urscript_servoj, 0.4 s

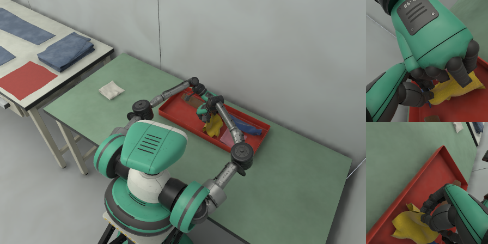R joints 117 14 -96 70 106 -66 -43, 613 40 101, 25 -24 -94, -1 97 -25, 0, tips 13 36 124, 22 51 125, 7 52 126, -10 43 56, -22 42 51. L joints 101 18 -75 42 124 -70 -76, 697 37 100, 14 -26 -95, 0 96 -26, 0, tips 15 -38 125, 24 -51 126, 7 -52 126, -10 -43 56, -22 -41 51. Torso joints 142. Base. Camera -324 -413 1274, 55 36 -76, 57 -82 3
servoj([2.0454, 0.2484, -1.6833, 1.2209, 1.8515, -1.1436, -0.7420]) # right
rq_move(255) # right
set_thumb([0.013, 0.036, 0.124]) # right
set_index([0.022, 0.051, 0.125]) # right
set_middle([0.007, 0.052, 0.126]) # right
set_ring([-0.010, 0.043, 0.056]) # right
set_little([-0.022, 0.042, 0.051]) # right
servoj([1.7593, 0.3202, -1.3011, 0.7281, 2.1588, -1.2291, -1.3225]) # left
rq_move(255) # left
set_thumb([0.015, -0.038, 0.125]) # left
set_index([0.024, -0.051, 0.126]) # left
set_middle([0.007, -0.052, 0.126]) # left
set_ring([-0.010, -0.043, 0.056]) # left
set_little([-0.022, -0.041, 0.051]) # left
set_torso([0.142])
set_base([0.000, 0.000, 0.0000])

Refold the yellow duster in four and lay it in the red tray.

servoj([2.0177, 0.1461, -1.7044, 1.1391, 1.8187, -1.1474, -0.7250]) # right
set_thumb([0.020, 0.076, 0.104]) # right
set_index([0.019, 0.034, 0.116]) # right
set_middle([0.004, 0.032, 0.113]) # right
set_ring([-0.011, 0.043, 0.056]) # right
set_little([-0.021, 0.041, 0.051]) # right
servoj([1.6914, 0.3658, -1.2518, 0.7191, 2.1907, -1.2429, -1.4016]) # left
set_thumb([0.020, -0.079, 0.102]) # left
set_index([0.017, -0.030, 0.115]) # left
set_middle([0.004, -0.033, 0.114]) # left
set_ring([-0.010, -0.042, 0.056]) # left
